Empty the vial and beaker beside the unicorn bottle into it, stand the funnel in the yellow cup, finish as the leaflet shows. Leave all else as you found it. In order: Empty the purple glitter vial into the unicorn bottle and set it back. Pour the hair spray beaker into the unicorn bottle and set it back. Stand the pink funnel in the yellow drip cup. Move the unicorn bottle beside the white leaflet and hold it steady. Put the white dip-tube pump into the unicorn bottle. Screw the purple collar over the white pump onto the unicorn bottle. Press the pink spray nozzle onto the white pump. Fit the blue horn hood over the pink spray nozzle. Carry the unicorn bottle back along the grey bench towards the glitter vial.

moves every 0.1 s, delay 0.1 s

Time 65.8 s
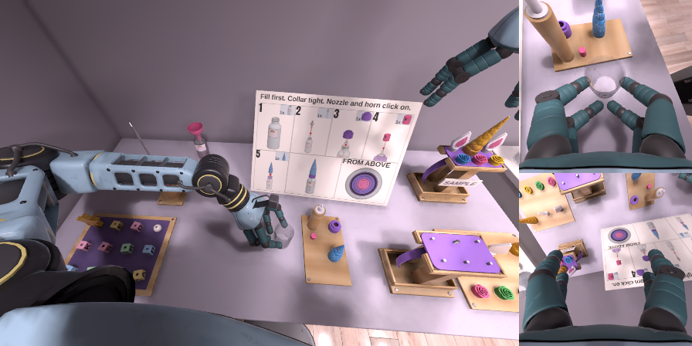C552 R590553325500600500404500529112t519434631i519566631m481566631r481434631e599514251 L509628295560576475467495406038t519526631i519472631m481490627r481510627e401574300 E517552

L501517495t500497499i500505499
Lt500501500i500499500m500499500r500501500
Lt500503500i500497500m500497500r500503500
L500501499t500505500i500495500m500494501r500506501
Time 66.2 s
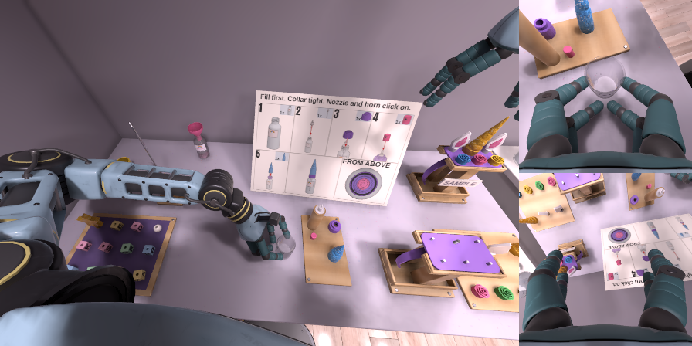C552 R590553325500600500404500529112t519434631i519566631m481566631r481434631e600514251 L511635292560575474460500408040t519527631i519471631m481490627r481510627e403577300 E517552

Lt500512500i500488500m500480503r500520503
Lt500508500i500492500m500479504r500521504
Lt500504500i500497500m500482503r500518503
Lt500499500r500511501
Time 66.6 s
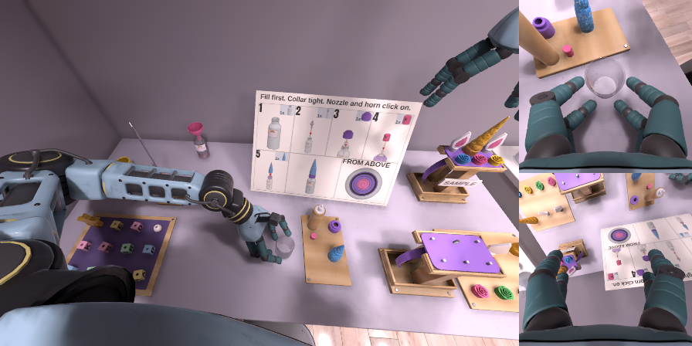C552 R590553325500600500404500529112t519434631i519566631m481566631r481434631e600514251 L511636292560576474460500408058t519537631i519462631m481475629r481525630e403577300 E517552

Li500502500m500494501
hold
hold
hold
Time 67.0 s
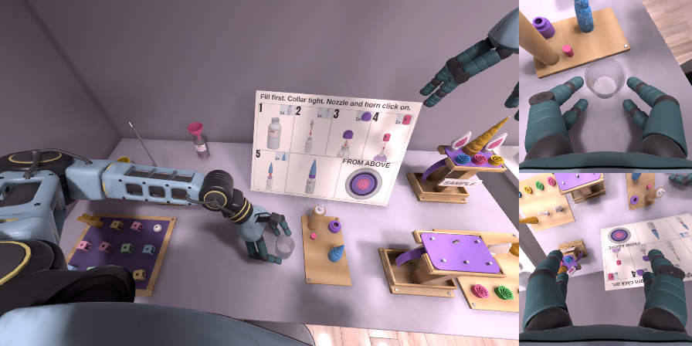C552 R590553325500600500404500529112t519434631i519566631m481566631r481434631e600514251 L511636292560576474460500408057t519536631i519463631m481465631r481535631e403577300 E517552

hold
L499500500
hold
hold
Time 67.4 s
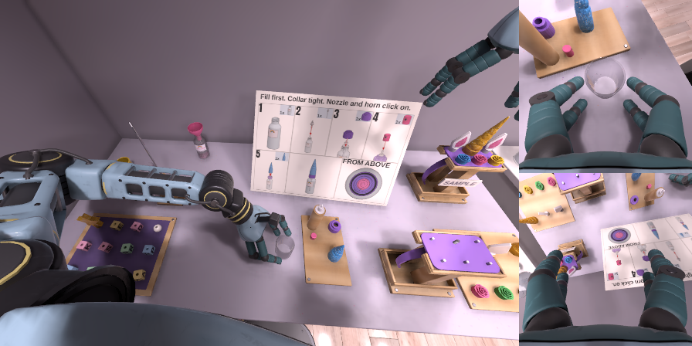C552 R590553325500600500404500529112t519434631i519566631m481566631r481434631e600514251 L511636292560576474460500408057t519536631i519463631m481464631r481535631e403577300 E517552

L499500499
hold
hold
L492488502
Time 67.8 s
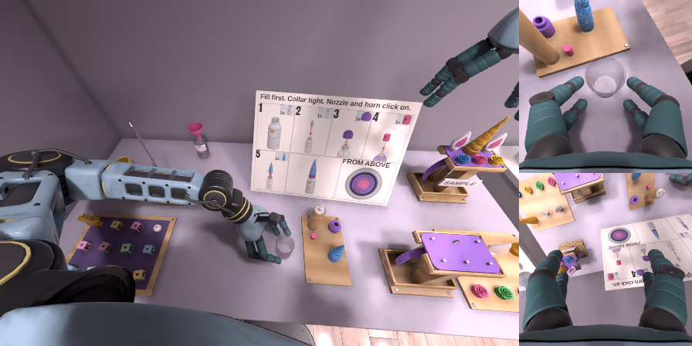C552 R590553325500600500404500529112t519434631i519566631m481566631r481434631e600514251 L510636292560576474460500408057t519536631i519463631m481464631r481535631e403577300 E517552

L485476507t500505500i500496500m500495500r500506501
L478467515500498502500
L475465523500495505500r500505500
L470464537501491509500
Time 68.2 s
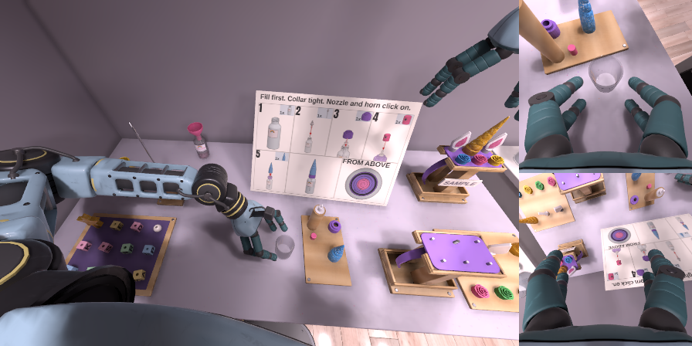C552 R590553325500600500404500529112t519434631i519566631m481566631r481434631e599514251 L507630294560576474461500408062t519540631i519461631m481461631r481539632e399574299 E517552

L466462549502487513500
L461461559502484515500
L459461564502482516500
L457462566502480516500
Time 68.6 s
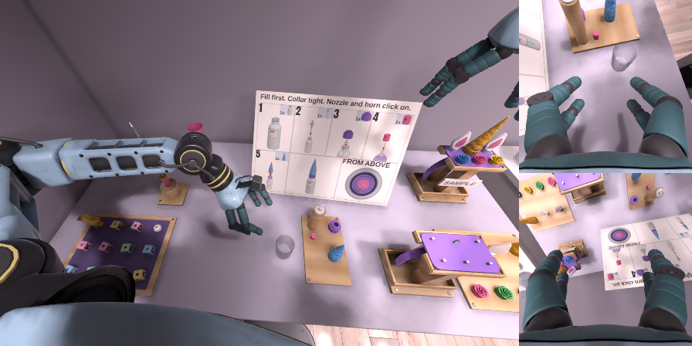C552 R590553325500600500404500529112t519434631i519566631m481566631r481434631e600514251 L497619308554583482472497404065t519541631i519460631m481460631r481541631e394566296 E517552

L456463567502480515500
L454465568502479513500
L453467568501479510500
L451470568501479508500
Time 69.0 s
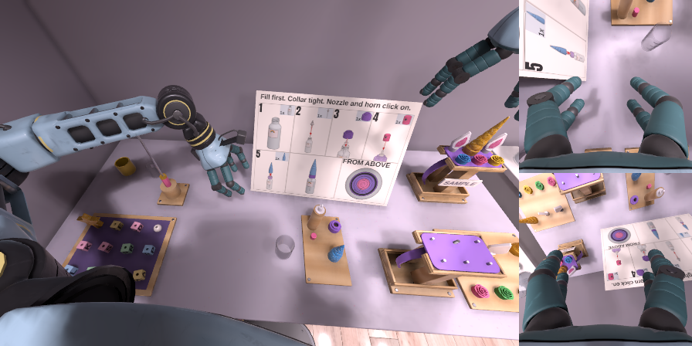C552 R590553325500600500404500529112t519434631i519566631m481566631r481434631e600514251 L483608329543590493493496400065t519541631i519460631m481460631r481541631e393561295 E517552

L450472568500478506500e503488505
L448474568501478505500e505490506
L448476568501478504500
L448479567502478503500
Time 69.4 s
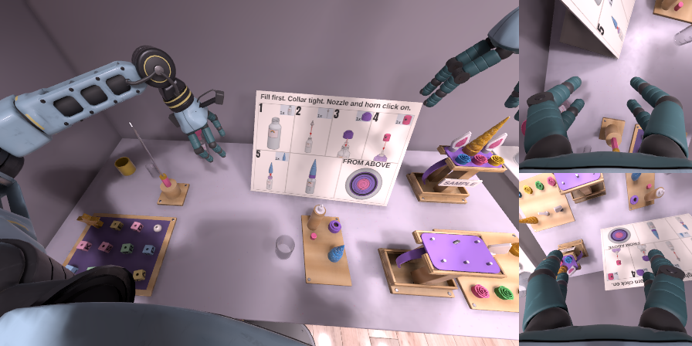C552 R590553325500600500404500529112t519434631i519566631m481566631r481434631e600514250 L468599350537593502516496401065t519541631i519460631m481460631r481541631e393558296 E517552

L450483564502479502500
L458490555503481502500
L468498543503485502500
L481502527
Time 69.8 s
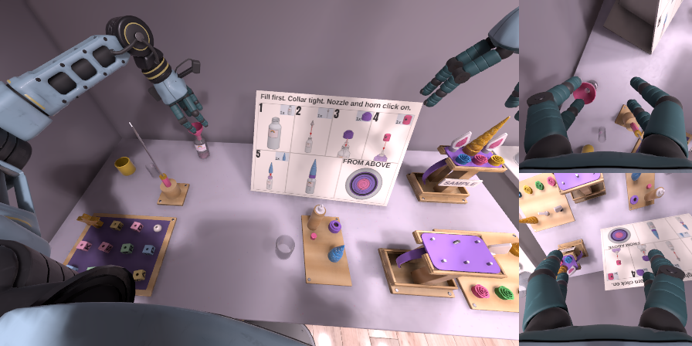C552 R590553325500600500404500529112t519434631i519566631m481566631r481434631e600514250 L453594370534594511537497407065t519541631i519460631m481460631r481541631e396556299 E517552

L490502514
hold
hold
hold
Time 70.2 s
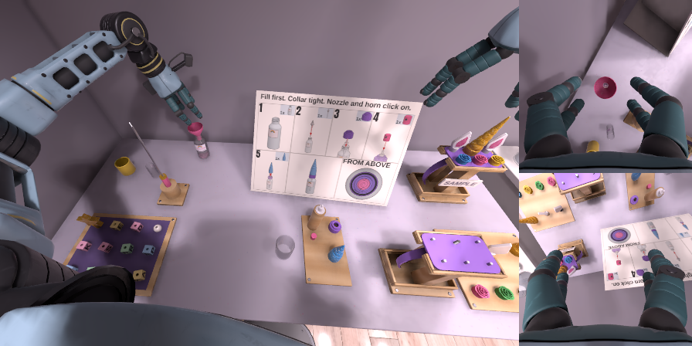C552 R590553325500600500404500529112t519434631i519566631m481566631r481434631e600514250 L448594377531594515544499410065t519541631i519460631m481460631r481541631e398556301 E517552

L501499499500499500500
hold
hold
hold
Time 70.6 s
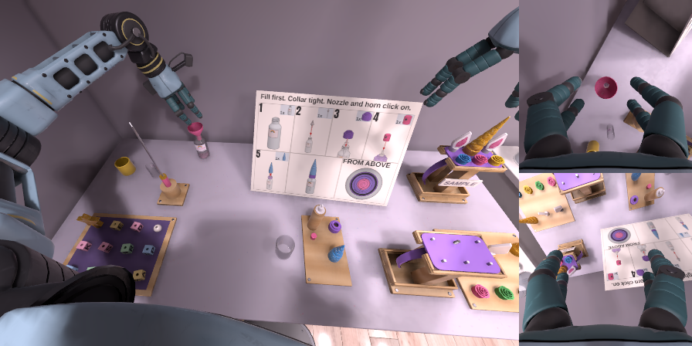C552 R590553325500600500404500529112t519434631i519566631m481566631r481434631e600514250 L448594378531594515545500411065t519541631i519460631m481460631r481541631e398556301 E517552

hold
hold
hold
L501499499
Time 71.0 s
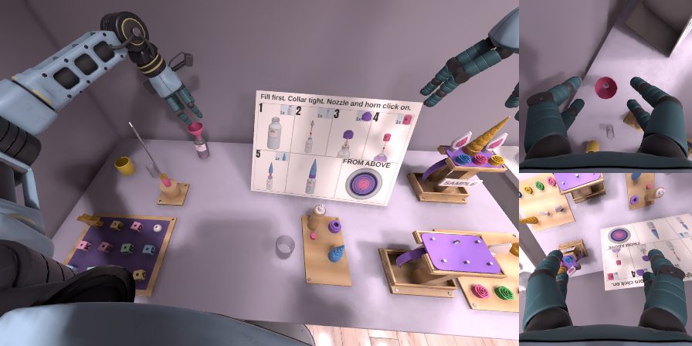C552 R590553325500600500404500529112t519434631i519566631m481566631r481434631e600514250 L448594378531594515545499411065t519541631i519460631m481460631r481541631e398556301 E517552

hold
hold
L503509500
L506519501501500501500
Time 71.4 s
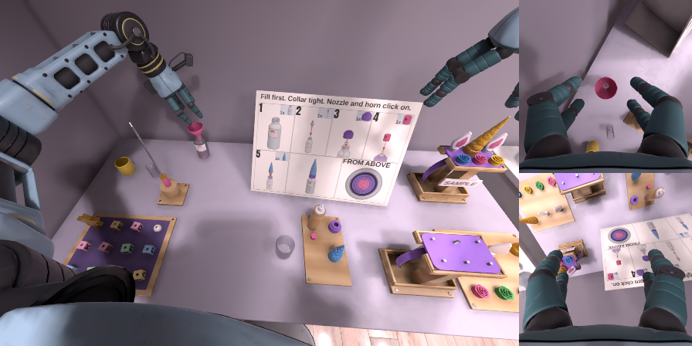C552 R590553325500600500404500529112t519434631i519566631m481566631r481434631e600514250 L448594378531594515545499411065t519541631i519460631m481460631r481541631e398556301 E517552

L508529502
L509533503
L509531503
L508527502
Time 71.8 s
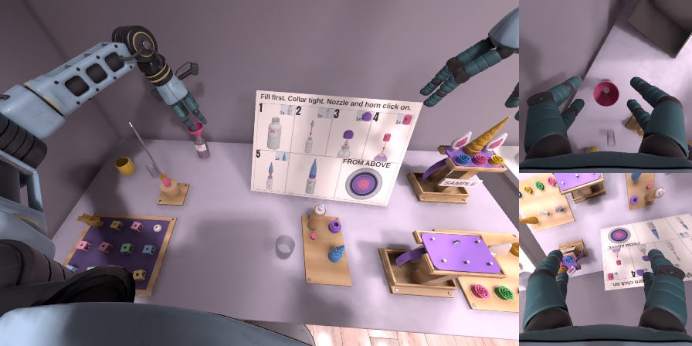C552 R590553325500600500404500529112t519434631i519566631m481566631r481434631e600514250 L450601379530594515545500411065t519541631i519460631m481460631r481541631e399558301 E517552

L505518501
L503510500
hold
Lt500494500i500505500m500506500r500494500
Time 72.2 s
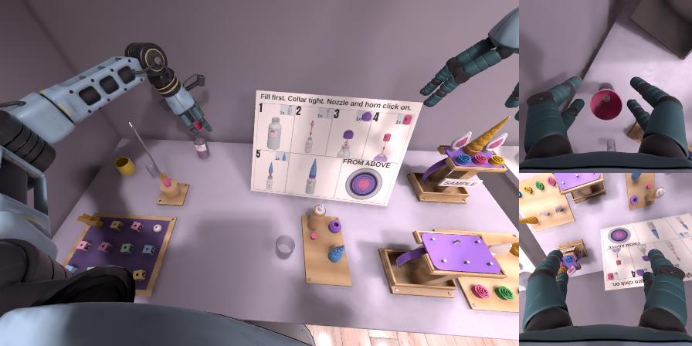C552 R590553325500600500404500529112t519434631i519566631m481566631r481434631e600514250 L452608379530594516545500411065t519541631i519460631m481460631r481541631e400560302 E517552

Lt500488500i500511500m500512500r500488500
Li500511500r500488500
Lt500488500i500512500m500512500r500488500
Li500509500r500491500
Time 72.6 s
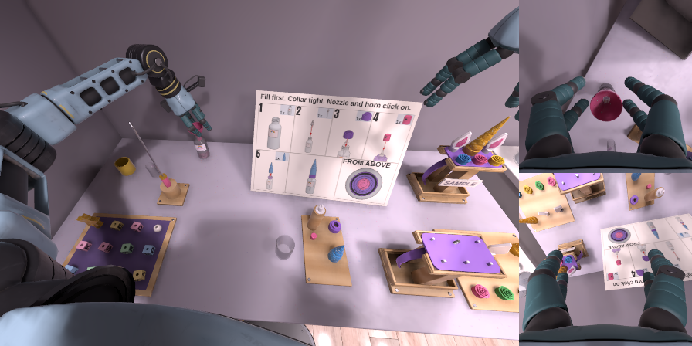C552 R590553325500600500404500529112t519434631i519566631m481566631r481434631e600514250 L452609379530594516545500411048t519532631i519467632m481468631r481533631e400561302 E517552

Lt500498499i500504499m500505499r500495499
Lt500498498i500506497m500510497r500490497
Lt500496498i500508497m500514496r500487497
Lr500487497
